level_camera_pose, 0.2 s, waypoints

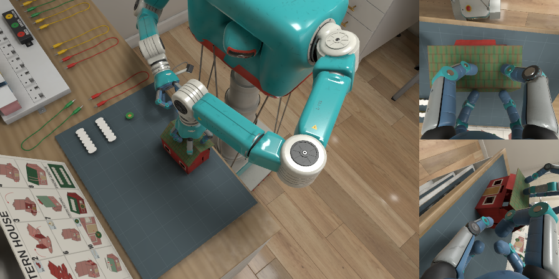R -67 943 606, 39 42 -82, -70 -44 -57, 6, tips 0 0 123, 19 0 91, 0 19 91, -19 0 91. L -18 895 472, 0 100 0, 100 0 -5, 50, tips 0 32 123, 31 0 123, 0 -32 123, -32 0 123. Base. Camera 1017, 3 88 47, 100 -4 0
R483736402539542418430456443006t500500500i500500500m500500500r500500500 L495724368500600500600500495050t500500500i500500500m500500500r500500500 B500500500

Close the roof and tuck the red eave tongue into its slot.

R483736401539542418430456443006 L495725367500600500600500494051i501500500m500499500r499500500
